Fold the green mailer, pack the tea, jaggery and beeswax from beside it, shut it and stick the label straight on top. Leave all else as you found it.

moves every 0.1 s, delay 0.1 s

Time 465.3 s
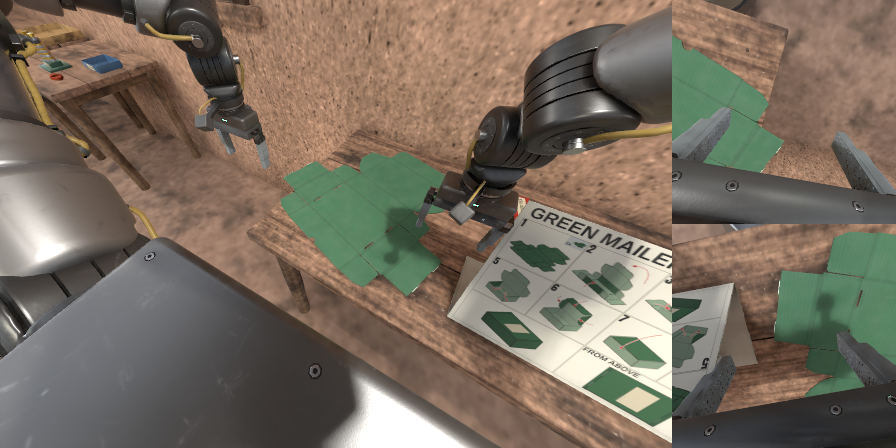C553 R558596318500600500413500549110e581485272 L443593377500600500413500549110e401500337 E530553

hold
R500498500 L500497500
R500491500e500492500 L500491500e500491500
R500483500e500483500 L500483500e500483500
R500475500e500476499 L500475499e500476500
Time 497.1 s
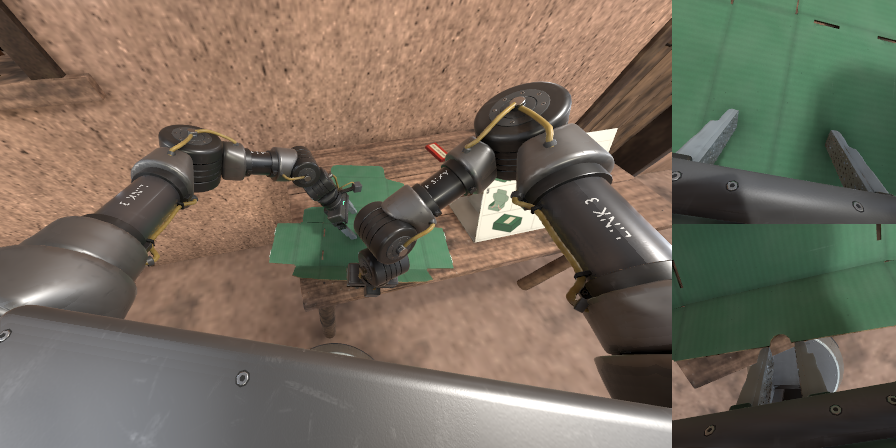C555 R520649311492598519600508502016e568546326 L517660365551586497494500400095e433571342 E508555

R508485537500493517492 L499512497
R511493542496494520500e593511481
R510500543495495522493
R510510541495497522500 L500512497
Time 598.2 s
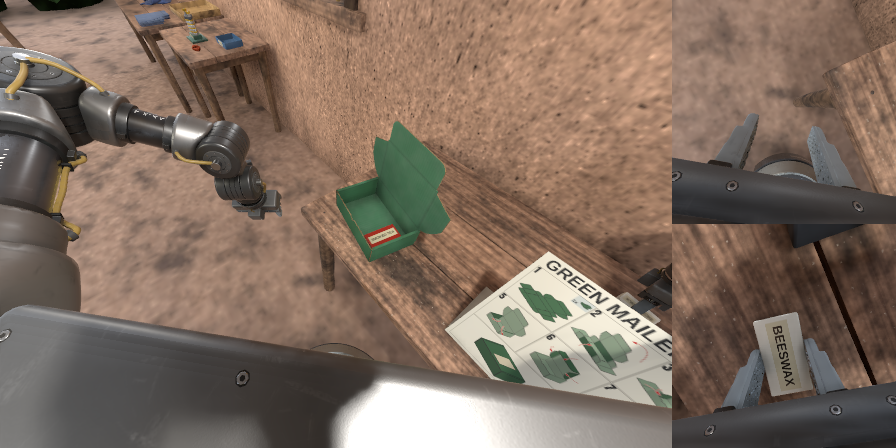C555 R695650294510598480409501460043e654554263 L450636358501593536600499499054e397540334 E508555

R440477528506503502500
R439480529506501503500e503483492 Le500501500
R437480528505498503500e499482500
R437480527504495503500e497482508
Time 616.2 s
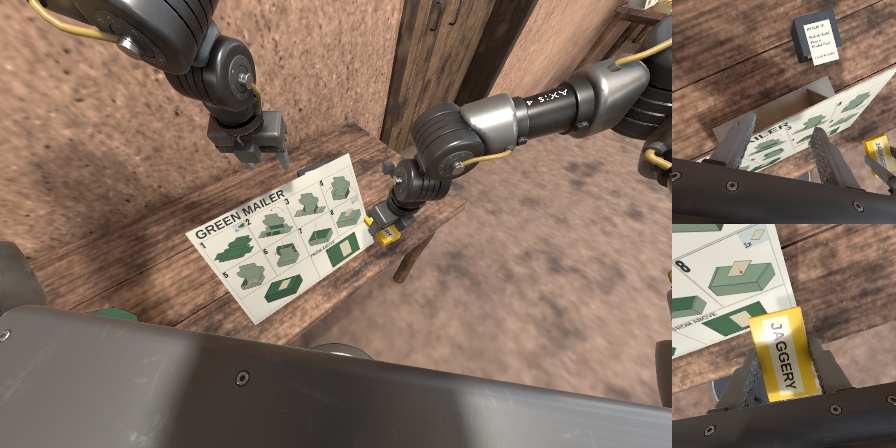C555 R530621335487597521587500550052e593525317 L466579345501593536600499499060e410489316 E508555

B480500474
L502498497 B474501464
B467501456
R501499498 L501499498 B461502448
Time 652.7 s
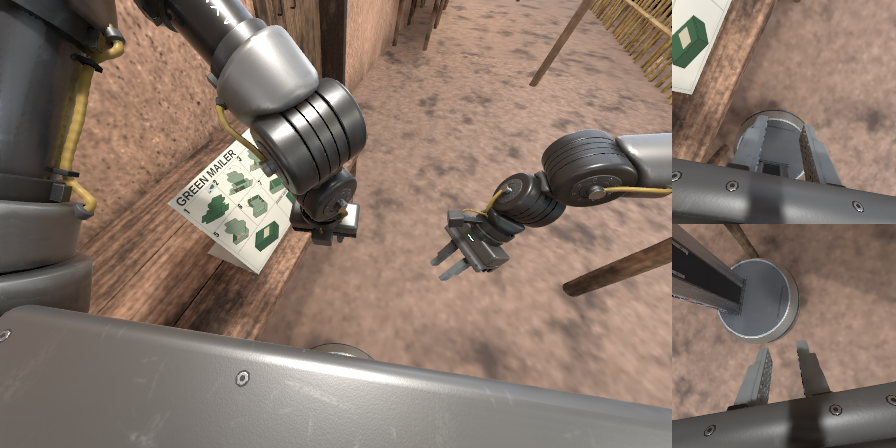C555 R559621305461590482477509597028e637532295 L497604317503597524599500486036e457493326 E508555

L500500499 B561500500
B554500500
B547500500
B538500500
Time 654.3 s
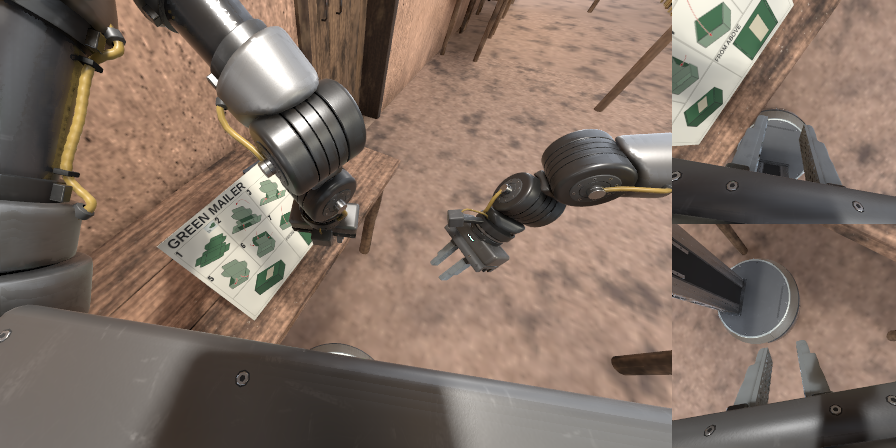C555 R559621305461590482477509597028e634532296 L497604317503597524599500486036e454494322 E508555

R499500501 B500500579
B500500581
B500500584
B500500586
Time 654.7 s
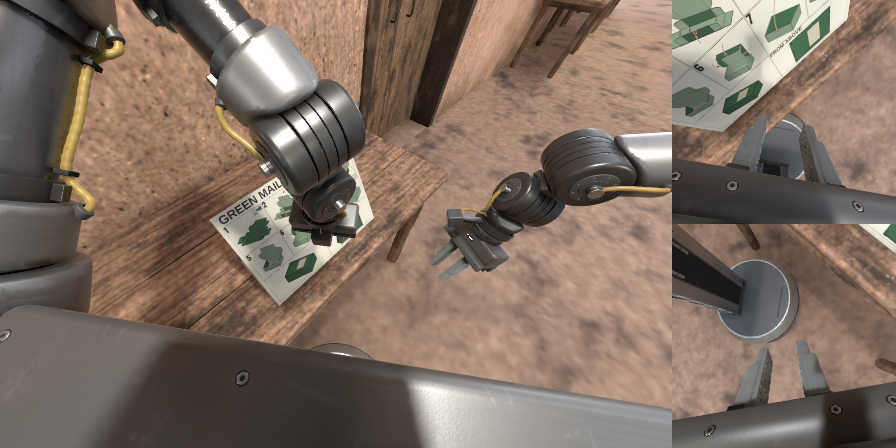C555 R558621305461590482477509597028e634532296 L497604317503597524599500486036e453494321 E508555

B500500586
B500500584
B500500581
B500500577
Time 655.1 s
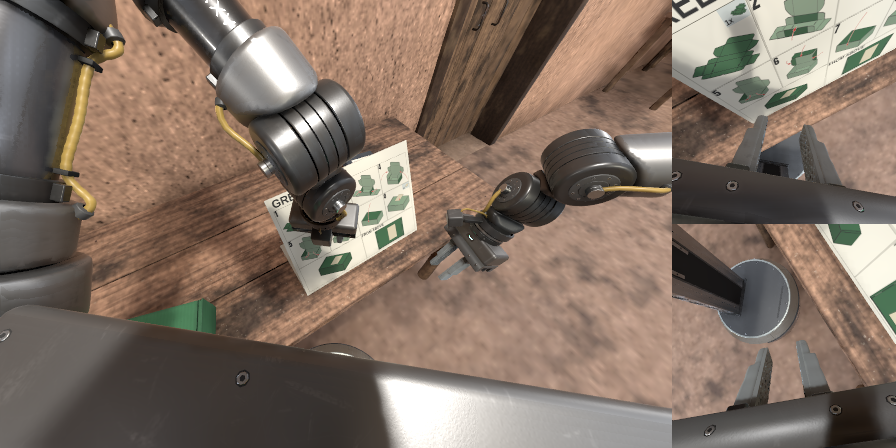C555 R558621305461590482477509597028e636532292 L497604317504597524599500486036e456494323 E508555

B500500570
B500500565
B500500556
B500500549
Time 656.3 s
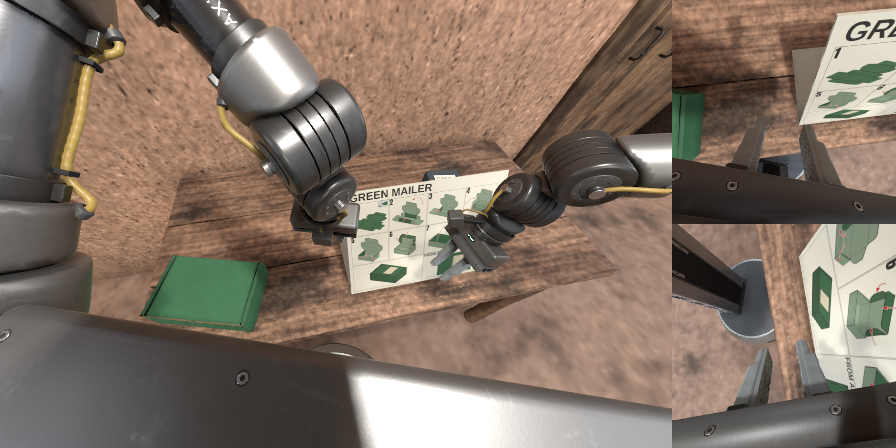C555 R559621305461590482477509597028e636532292 L497604317503597524599500486036e456494323 E508555

hold
R523499505498511502500
R547498510497521504500
R563498511496527505500
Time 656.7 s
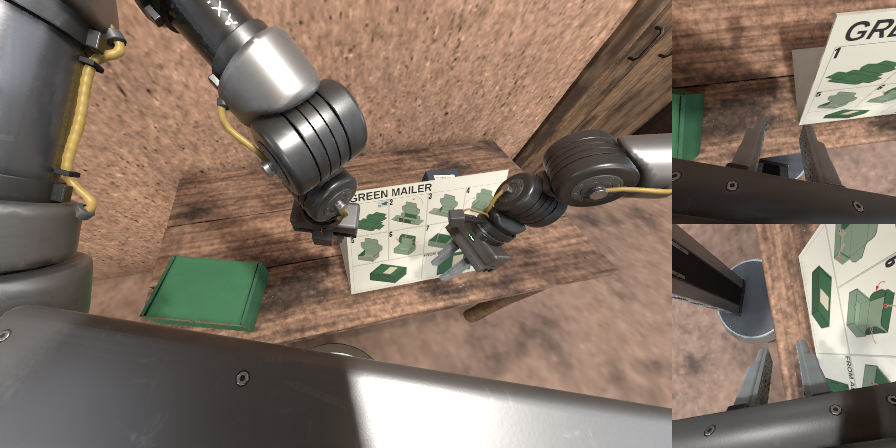C555 R565621306459590484485511598028e645534282 L497604317504597524599500486036e457494323 E508555

R564498511497527505500
R561497514496527505500e526509446
R558497517496528505500
R555498522494529506500
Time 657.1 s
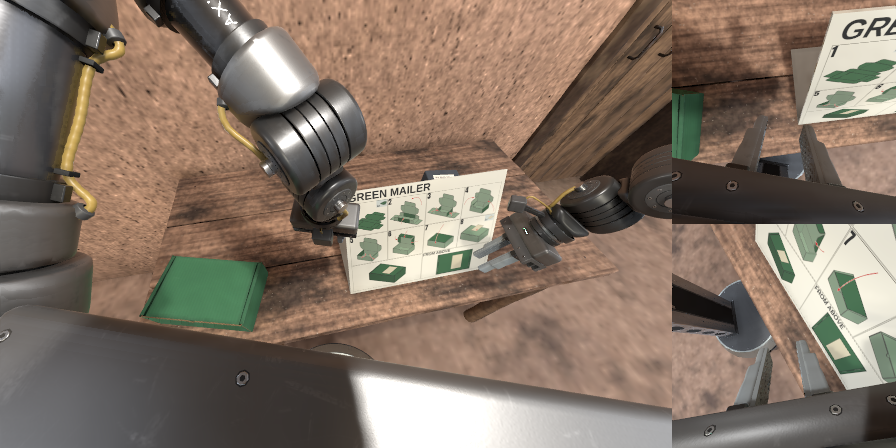C555 R589620312448586497521516596028e655538260 L497604317503597524599500486036e456494323 E508555

R554500527493530509500
R552500534491531512500
R549500540490532514500
R545500544490533514500
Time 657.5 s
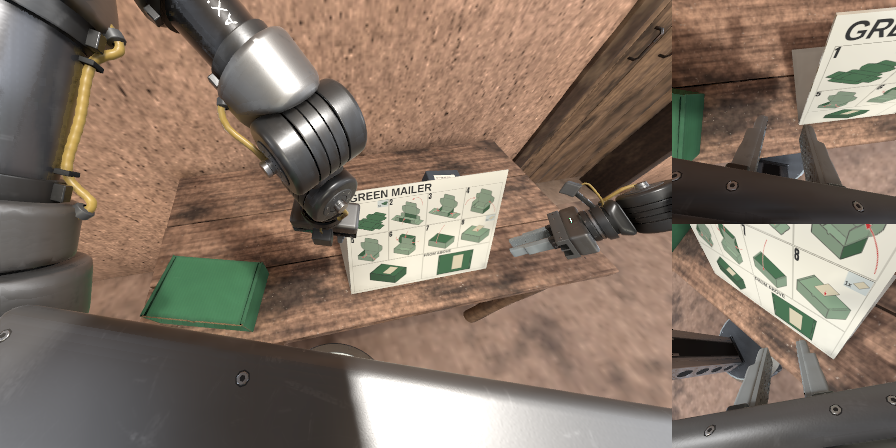C555 R608619321440579510552529580028e657542254 L497604317504597524599500486036e456494323 E508555

R542501546490533515500
R532502545489532516500
R520505543488530518500
R507507541487529521500
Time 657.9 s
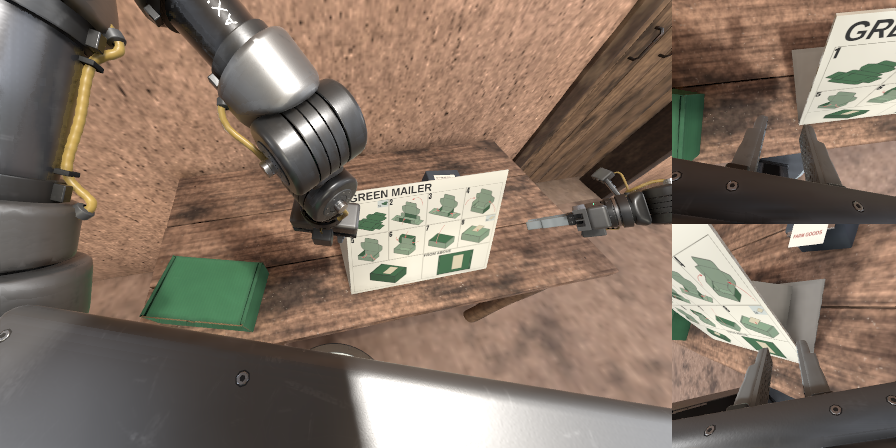C555 R625619339433569528572552546028e657547258 L497604317504597524599500486036e457494323 E508555

R498507540487528523500
R491508538487527524500
R487509537487526524500
R481512535487525525500
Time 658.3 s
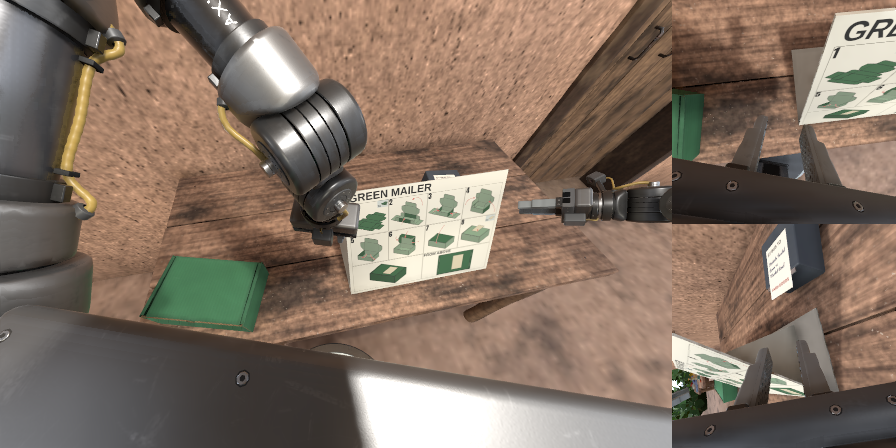C555 R626623356428552545559580502028e653561265 L497604317503597524599500486036e457494323 E508555

R475514534486524527500
R466517529486522529500
R462518525487520528500
R472512515492513519500
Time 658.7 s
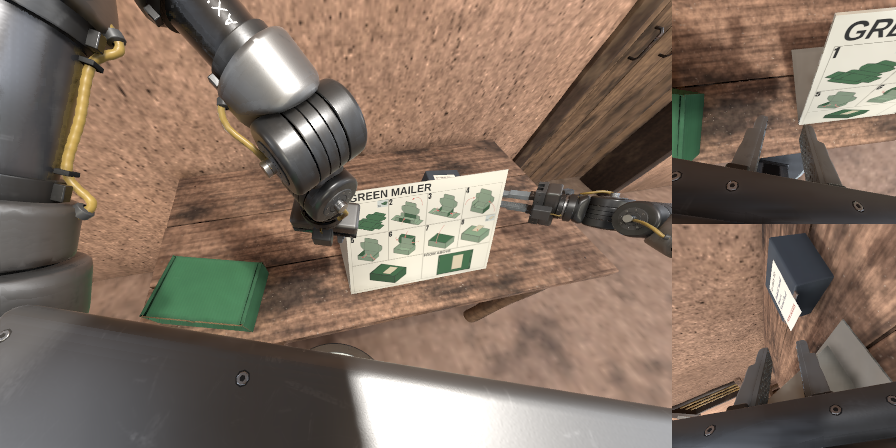C555 R618628367428538558528592474028e650573266 L497604317503597524599500486036e456494323 E508555

R486504506
hold
hold
hold
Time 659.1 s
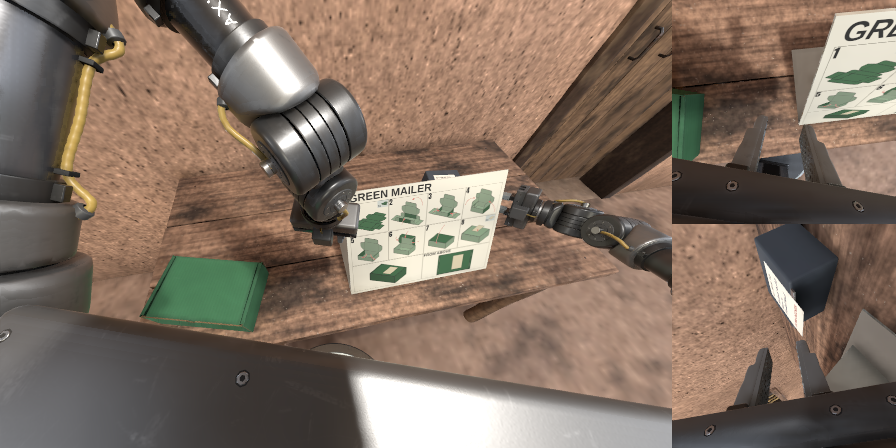C555 R611631371429530564509593465028e648580266 L497604317503597524599500486036e457494323 E508555

hold
hold
R498500501
R498500502
hold
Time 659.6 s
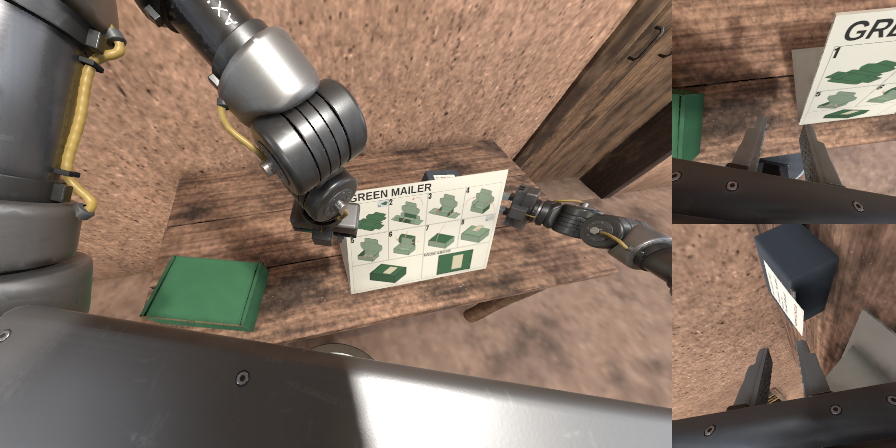C555 R611631371429530564509593466028e648581267 L497604317503597524599500486036e457494323 E508555

hold
hold
R497510504506500501500
R494520508513500501500
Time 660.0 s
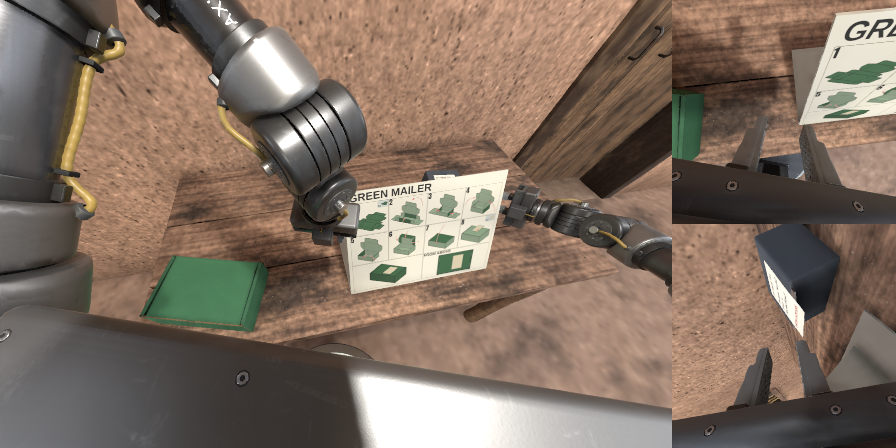C555 R611632372429528565509594468028e647582267 L497604317503597524599500486036e457494323 E508555

R492528511516500501500
R493525512516501501496
R489519513513501501500
R486511513510501501486
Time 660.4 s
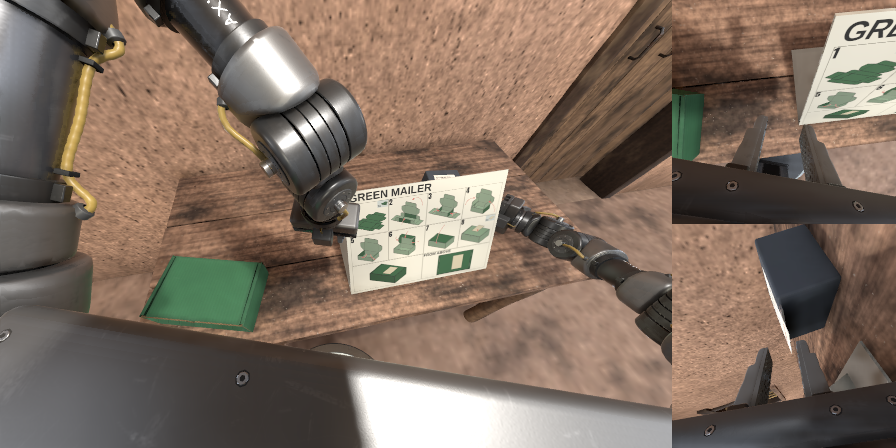C555 R607642376429514569507599488025e637595272 L497604317503597524599500486036e456494323 E508555

R485503514
R486501513
R491499509
hold
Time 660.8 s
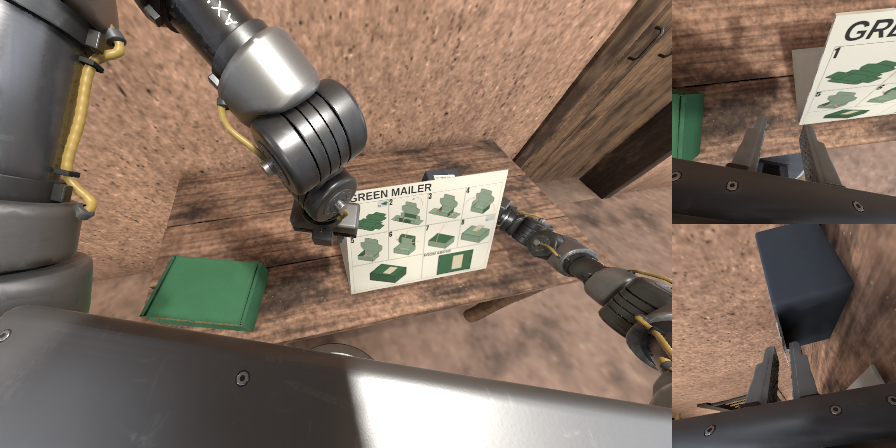C555 R602643381429510570507599493014e633598276 L497604317503597524599500486036e457494323 E508555

hold
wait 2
R500500500
R501500500
hold
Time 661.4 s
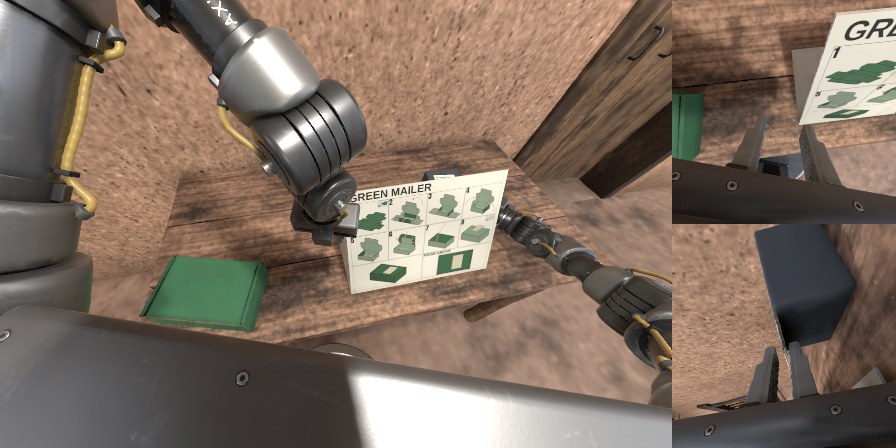C555 R602643381429510570507599492014e633598276 L497604317503597524599500486036e457494323 E508555

hold
hold
R500499500500500500486
hold
hold
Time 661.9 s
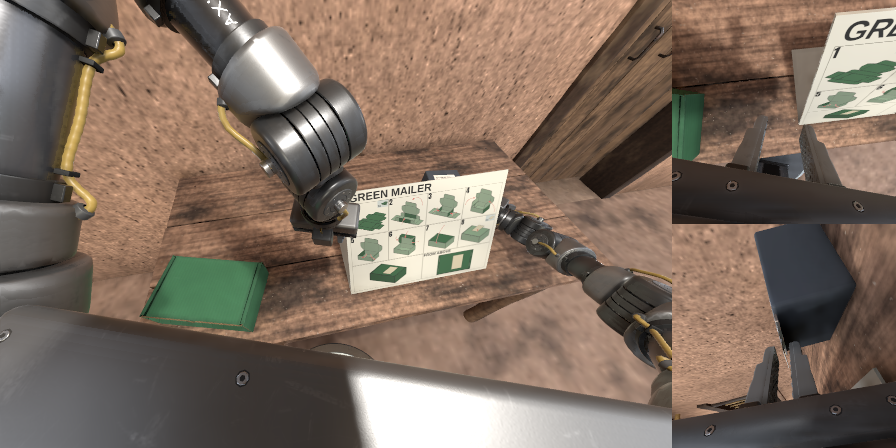C555 R602643381429510570507599492002e633598276 L497604317503597524599500486036e457494323 E508555

hold
R500500500497500499500
R500497500491500499500
R500493501487500499500
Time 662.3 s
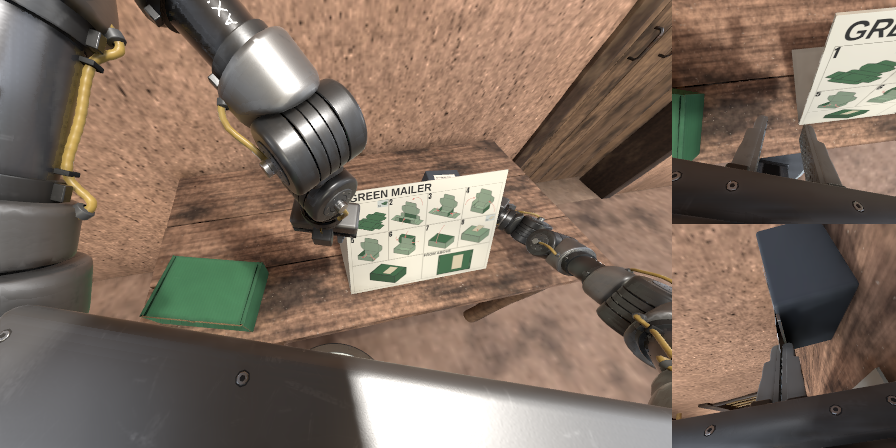C555 R602642382429512570507599490000e634596276 L497604317503597524599500486036e457494323 E508555

R500490501485500499500
R500487502486500498500
R500484503488499498500
R500482503492499499500
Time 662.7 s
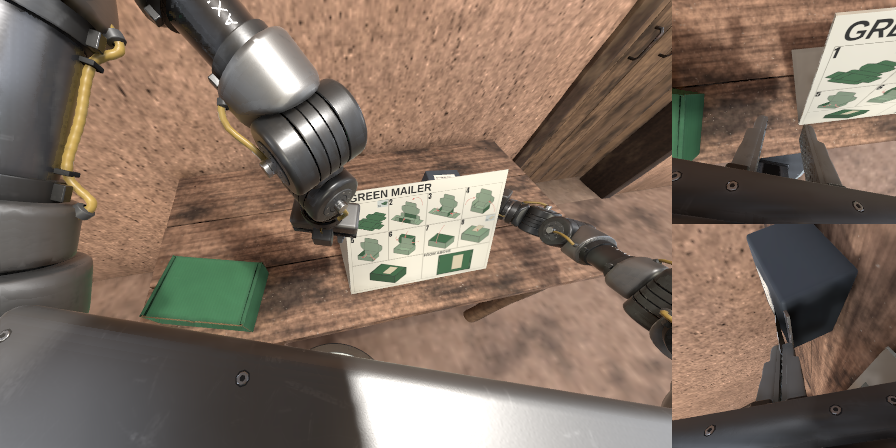C555 R602638382429526566508595471000e639588277 L497604317503597524599500486036e457494323 E508555

R500481503e507482502
R500479501505500500500
R500476500514500500500
R505472501515500501500
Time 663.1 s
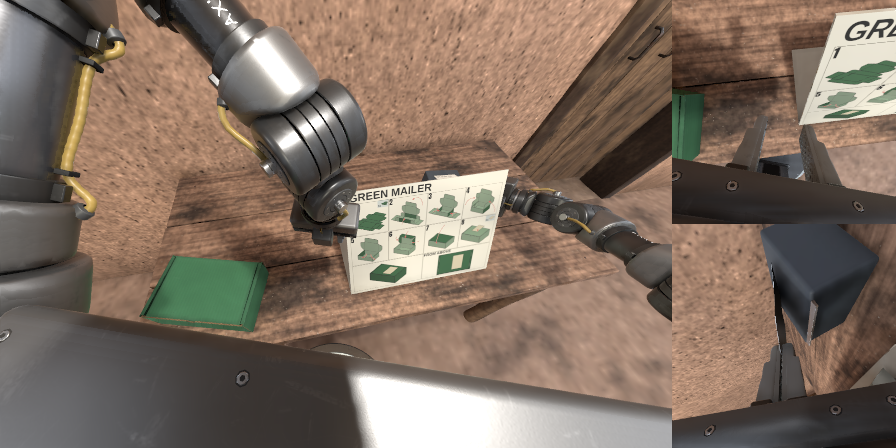C555 R602630383429526566508595471000e642584275 L497604317503597524599500486036e457494323 E508555

R516463507510500501500
R522456510
R521453508
R517452502
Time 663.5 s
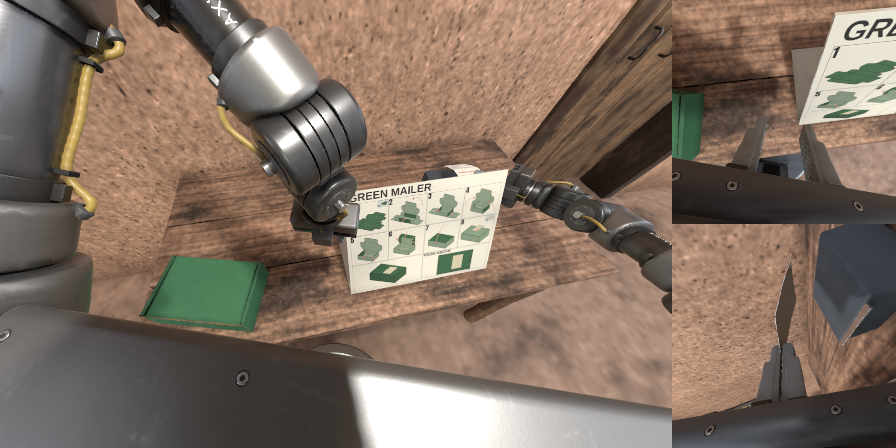C555 R608615385429517568507598483000e644578275 L497604317503597524599500486036e456494323 E508555

R513450496
R509448492
R505447490
R500448489
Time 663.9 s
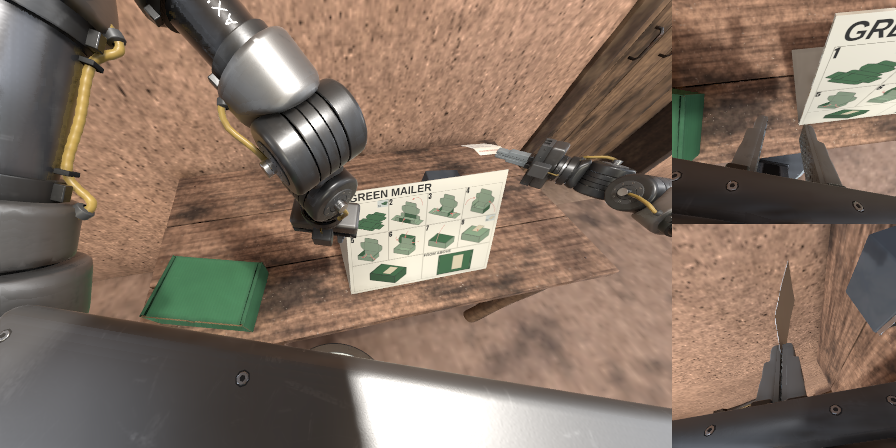C555 R613595384429517568507598483000e650568270 L497604317503597524599500486036e456494323 E508555

R495449489
R491448489
R488449488
R490459490e506481492
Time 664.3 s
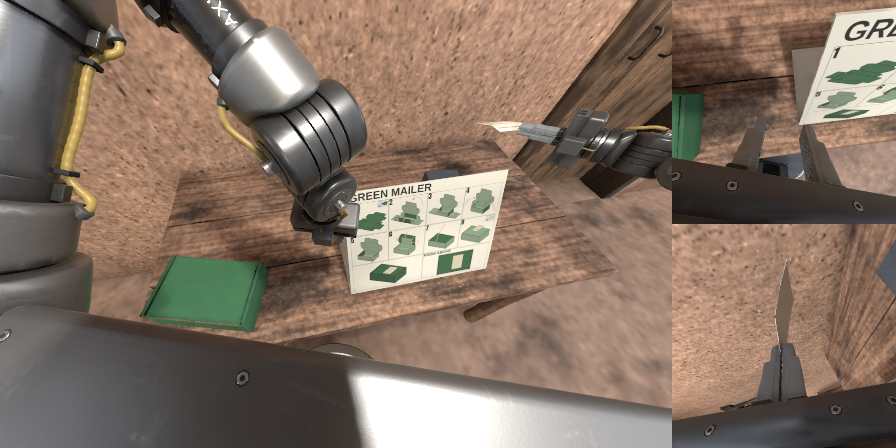C555 R611575380429517568507598482000e654559265 L497604317503597524599500486036e457494323 E508555

R494479495
R498495499
hold
hold
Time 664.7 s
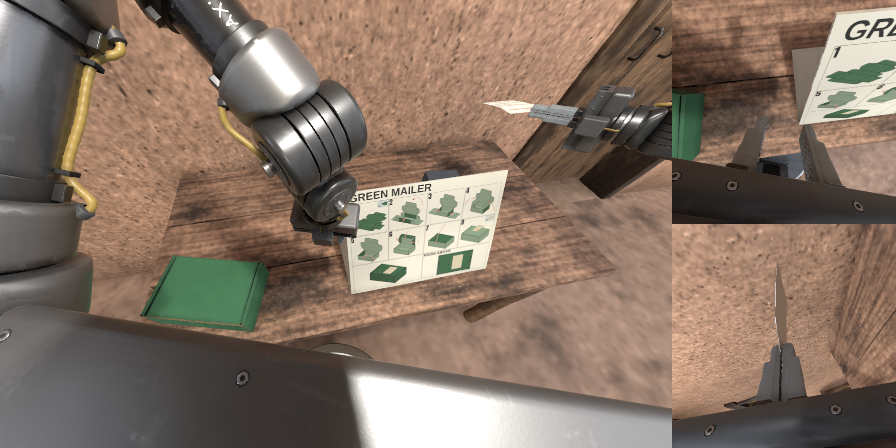C555 R609567378429518568507598482000e654557264 L497604317503597524599500486036e457494323 E508555

B499500501
B494500508
B484500521
R498499499 B471499538
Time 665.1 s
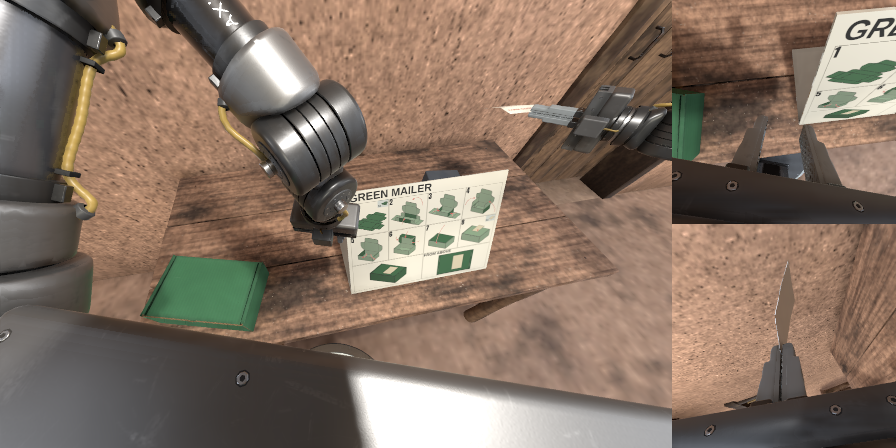C555 R609567378429517568507598482000e653557263 L497604317503597524599500486036e455494321 E508555

L497499497 B460498552
R495496497 B451497563
B445497570
R499499500 B441496575
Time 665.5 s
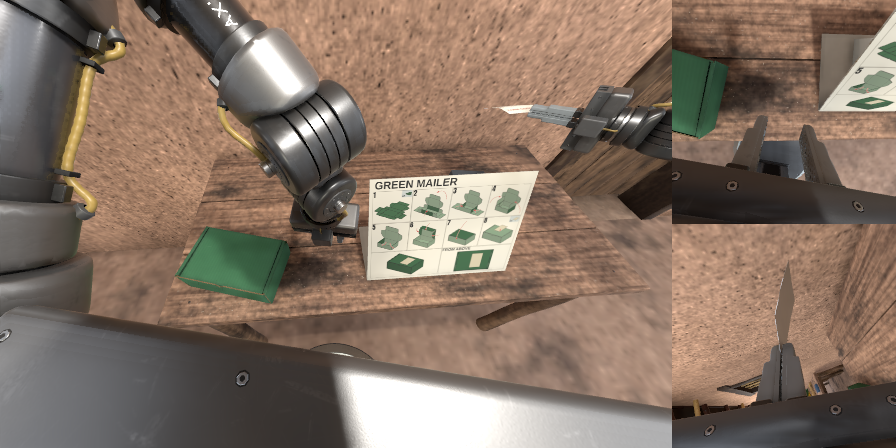C555 R609567378429517568507598483000e653557265 L497604317504597524599500486036e454494319 E508555

B441496575
B443496572
B448497565
B455497556
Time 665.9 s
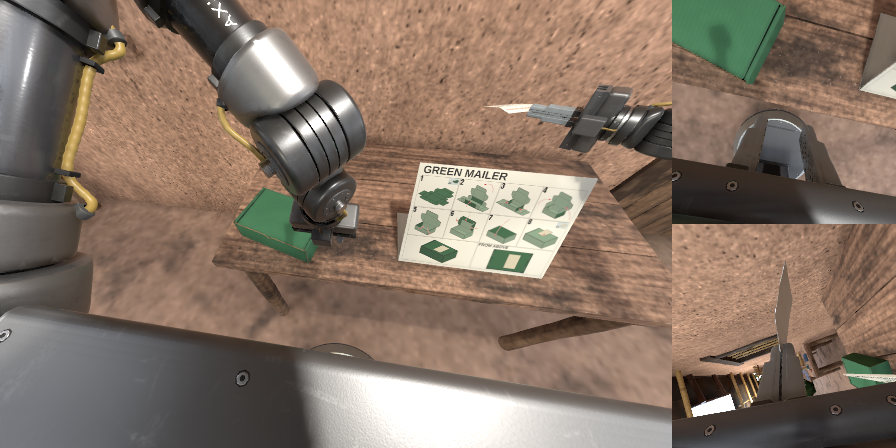C555 R609567378429517568507598483000e653557265 L497604317504597524599500486036e454494320 E508555

B466498543
R503502501 B478499528
B490499511
R504503501 L503501503
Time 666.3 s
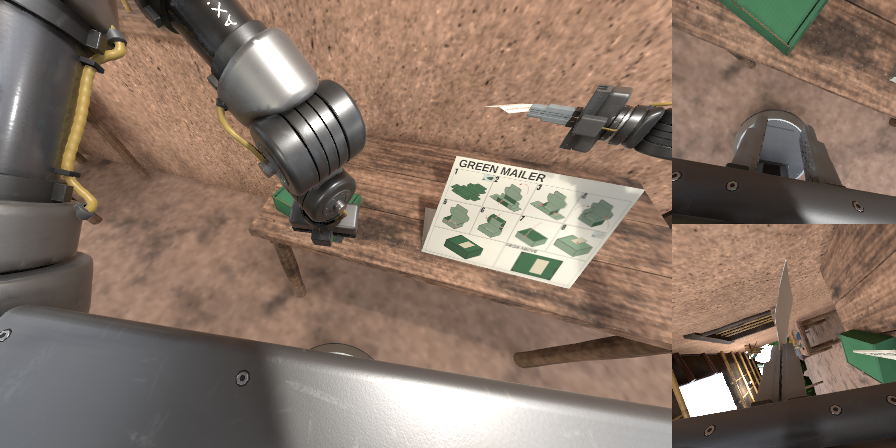C555 R609566378429517568507598483000e655557265 L497604318504597524599500486036e457494324 E508555

hold
hold
hold
hold
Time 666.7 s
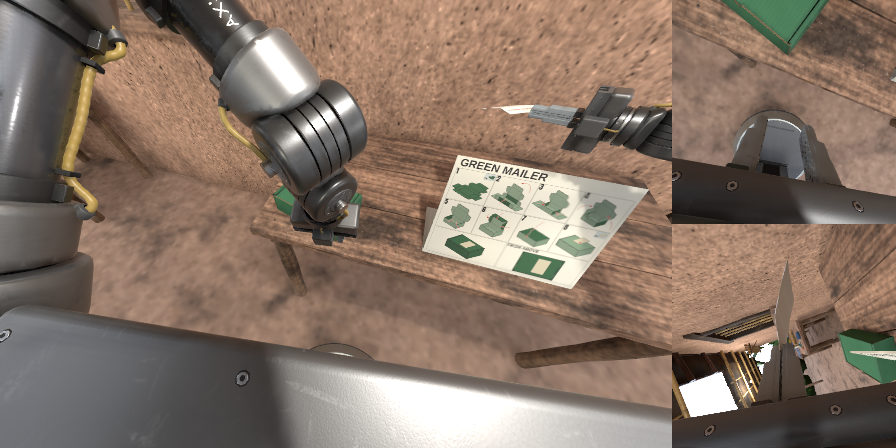C555 R609567378429517568507598482000e654557263 L497604317503597524599500486036e456494323 E508555

hold
L500500500
hold
hold
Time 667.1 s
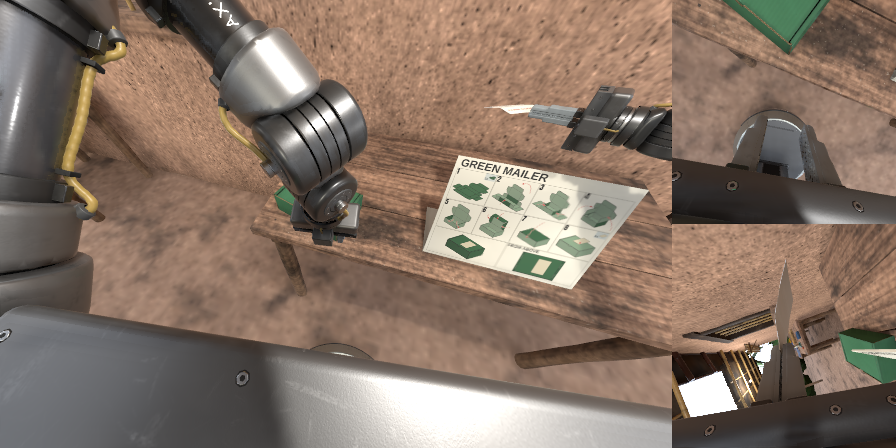C555 R609567378429517568507598483000e654557263 L497604317503597524599500486036e456494323 E508555

hold
R476502501500501500500 L490499514499502500500 B500500500
R453506502500502500500 L481499529498504501500
R437508503500502500500 L474499539497504501500
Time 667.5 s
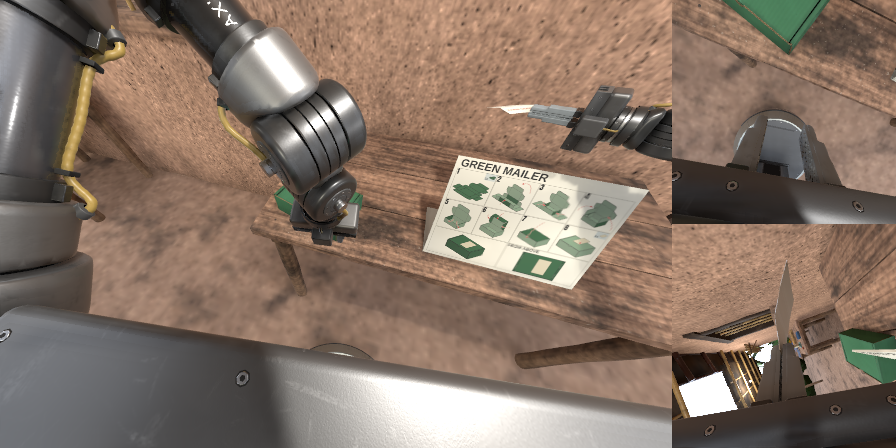C555 R603568378429517569507598483000e653558265 L495604321504597523599500484036e449495326 E508555

R436507504500503500500 L473499540497504501500
R439509502501503500500 L475498539498504501500
R442512499501503500500e489510520 L477497537498505501500e466506502
R444515499501503500500 L477498537498505502500
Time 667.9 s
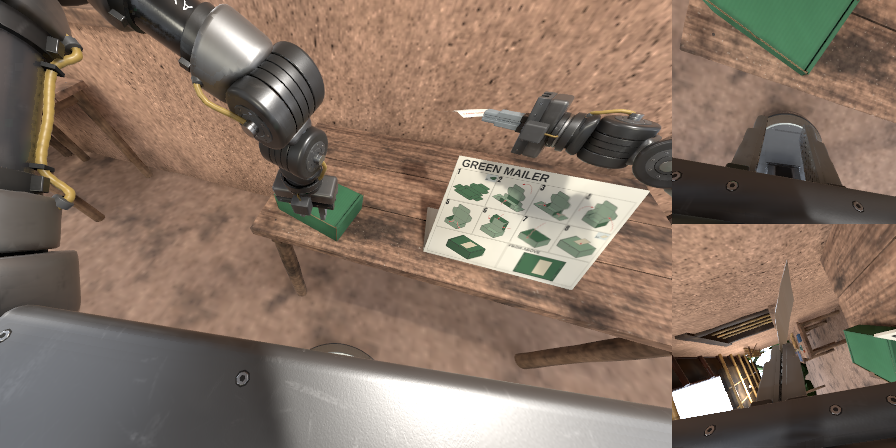C555 R580571379432517572506598483000e651563271 L486603336503598519598501479036e433499329 E508555

R445518499500504499500 L477498538498505501500
R445523498500505499500 L476499538498505501500
R446526497501506500500 L476498538498504501500
R447529496501507500500 L479499538498504502500e482513504
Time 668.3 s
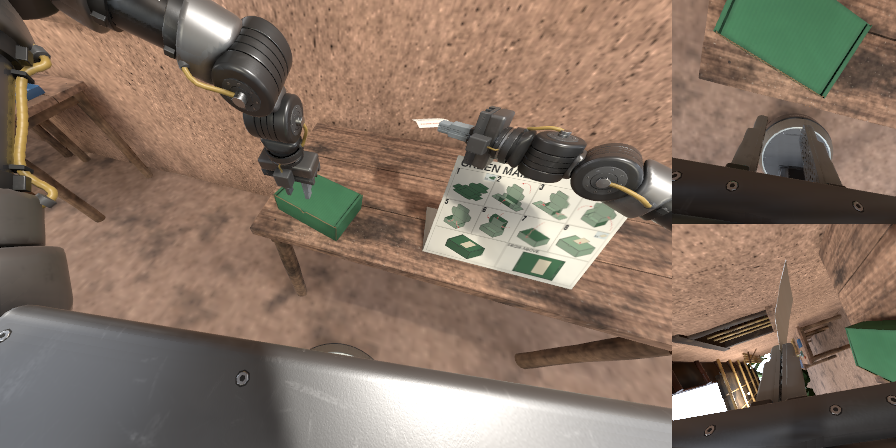C555 R557579378437517576506598483000e643571281 L476603351503599515596502472036e422502329 E508555

R450530496501507500500 L483499538498505501500e488516506
R449531496500506500500 L487501539498506501500e497514507
R450531496500506500500 L491502540498506501500e505515509
R449531495501507500500 L497503540497507502500e513519512
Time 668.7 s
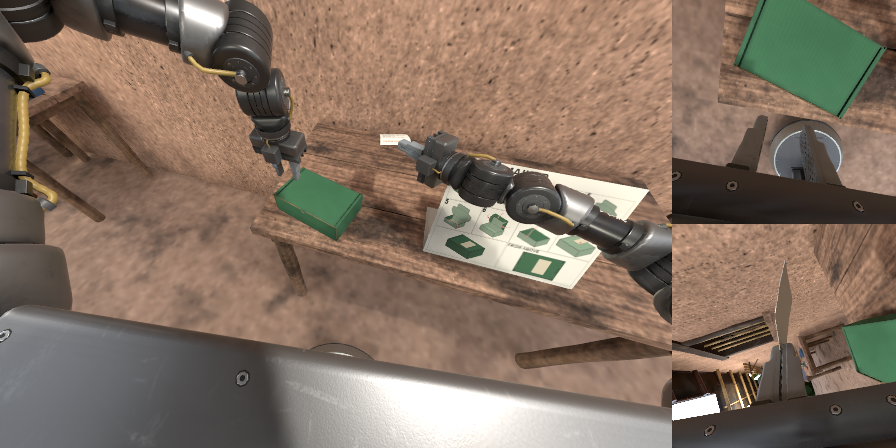C555 R536591377444517581505598483000e630585290 L469602367502599512594502465036e419507332 E508555

R449532495501507499500 L502504540496508502500e522518512
R450531496501509499500 L507505541496508501500e532517512
R450531496501510500500e437548508 L510506541496508501500e539521512
R449532495502512500500e427548504 L513509537496508501500e546525512
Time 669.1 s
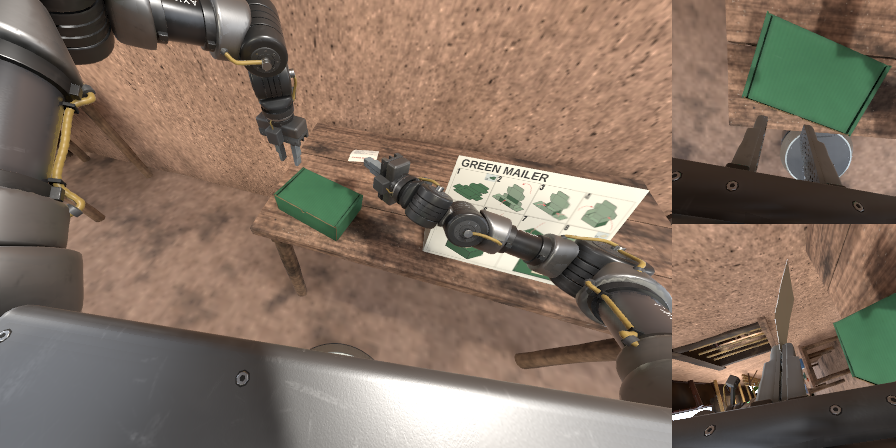C555 R516604375453516587504599484000e608604295 L470604383502600505589501455036e431515337 E508555

R450531496502513500500 L515512531496508501500e549529510
R450532496502513499500 L519516523498506501500e546529507
R452531496502513500500 L522520514499504501500e539526503
R452531495502513500500 L525524504e530525502
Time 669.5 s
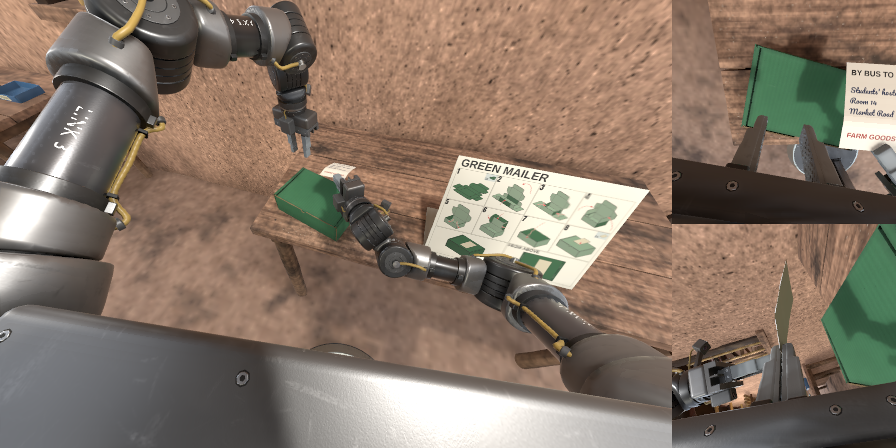C555 R496617373468515594502599485000e577618294 L477610394501600500585499447036e449526340 E508555

R454529495502513499500 L528528497e523523501
R470518497501509499500 L529530492
R488506499 L528529491
L520519494
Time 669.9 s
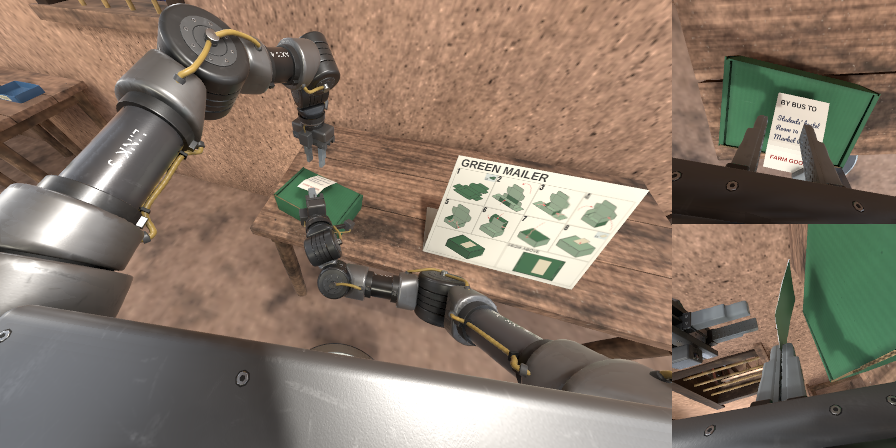C555 R481626372482513597500599487000e555622290 L488621393500600500584500446036e459535340 E508555

R502500500 L510508498
L501500500
hold
hold
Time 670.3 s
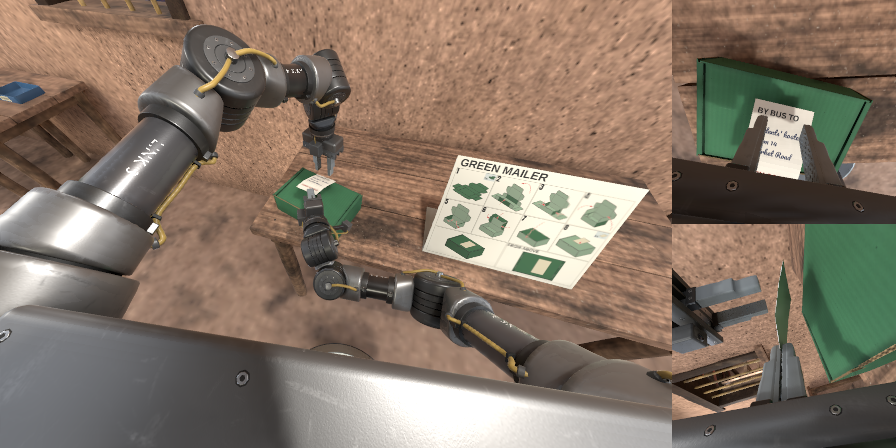C555 R481626372482513597500599486000e554622290 L491624392500600500584500446036e459537340 E508555

hold
hold
R502499500 L501500501
hold
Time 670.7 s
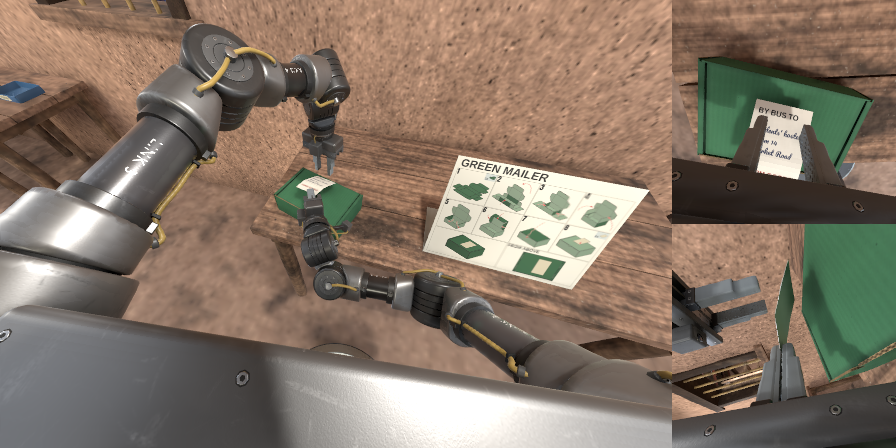C555 R481626372482513597500599486000e554622290 L491624392500600500584500446036e459537340 E508555

hold
hold
R500510501501501500500 L500511501
R500519501501502500500 L499523502
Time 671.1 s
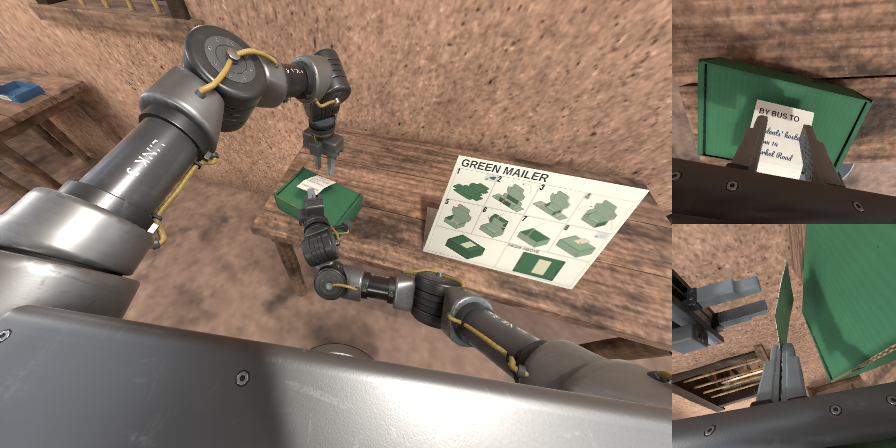C555 R481626372482513597500599487000e554622290 L491625392500600500584500446036e460538340 E508555

R499523500 L499530501e505527501
R498519499 L500528501
R498517497 L501526500
R498516496 L501523500
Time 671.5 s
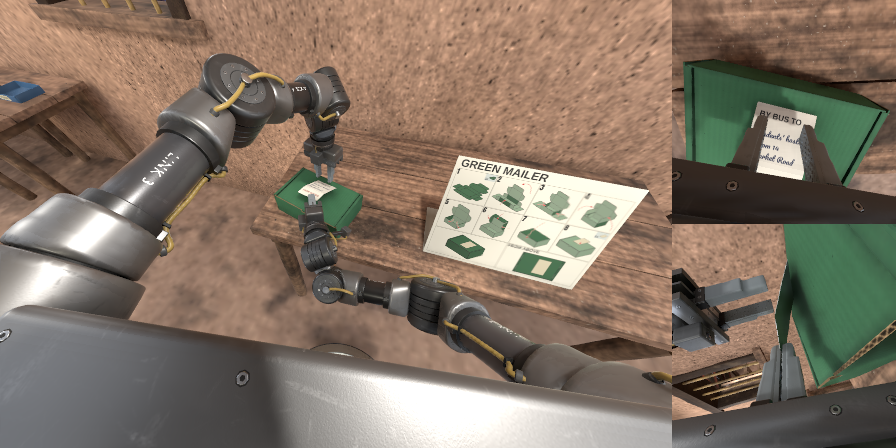C555 R481634372483512598500599487000e552624286 L491636393500600500584500446036e462548340 E508555

R499510497 L500518499
R499505499 L500513500
hold
hold
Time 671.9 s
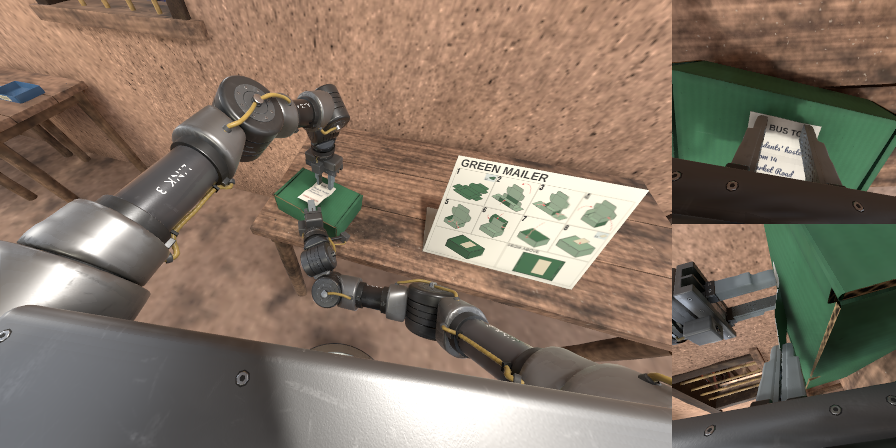C555 R481638371484512598500599487000e551625285 L491642393500600500584500446036e463552340 E508555

hold
R500498500500500500516
R500496501
hold
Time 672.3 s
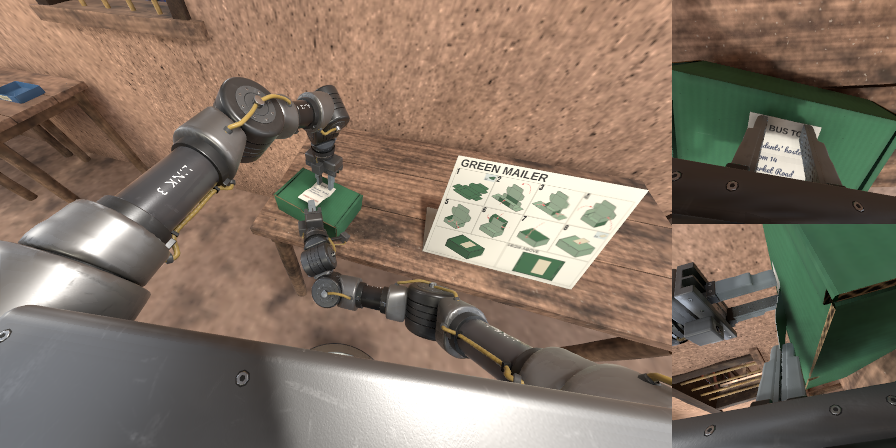C555 R481638371484512598499599488000e551625286 L491642393500600500584499446036e463552340 E508555

R500498499
R501500493 L500503500
R503500484 L499502500
R505499473 L499498499
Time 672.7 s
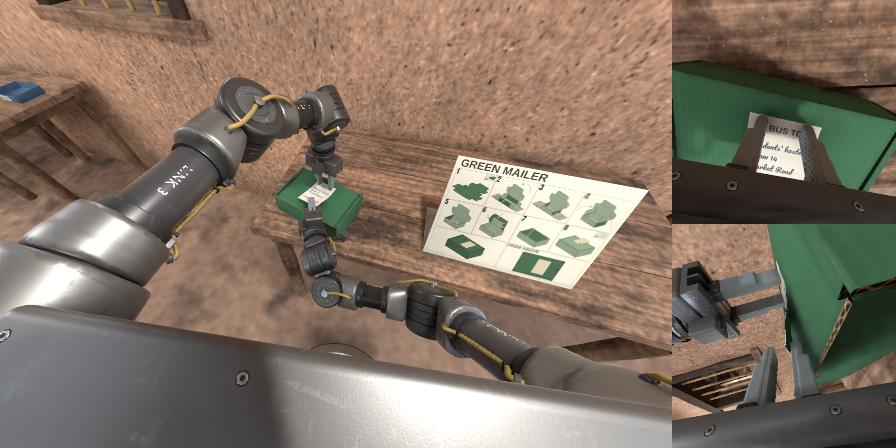C555 R481637370483512598500599488016e552626284 L491642393500600500584500446036e463552340 E508555

R506498467 L496494496
R505495467e505515478 L489493484
R504493471500500500500e502515476 L483495474
R503494482e501510483 L484501476
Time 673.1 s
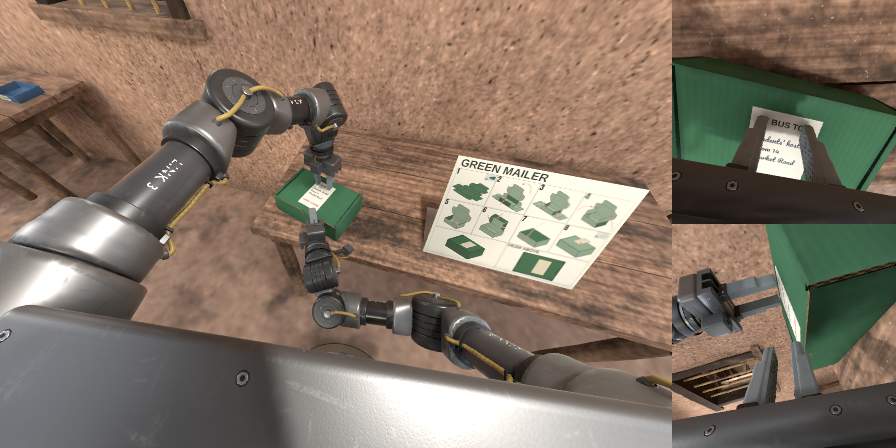C555 R483635357483513598500599487016e554631276 L488640389500600500584500446036e451546342 E508555

L490506485
L497508494500500500500
L500506498
L500499498
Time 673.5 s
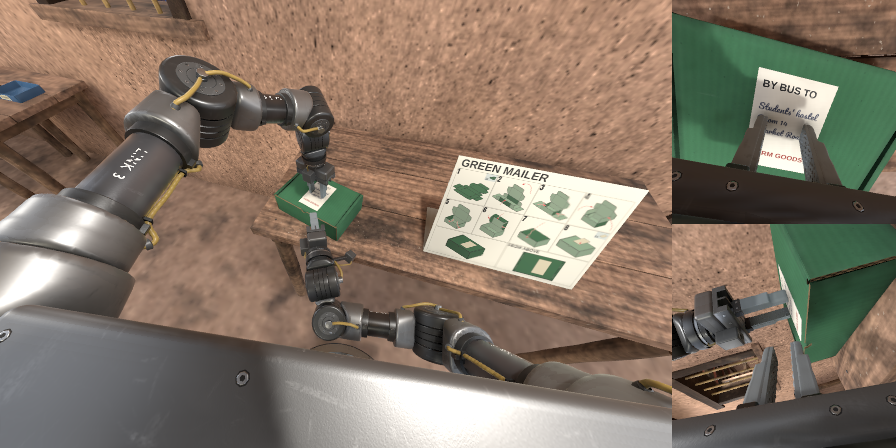C555 R484635354483513598500599487016e555632275 L485642384500600501584500446036e446546343 E508555

L497494495
L490493485
L484495475
L484502476
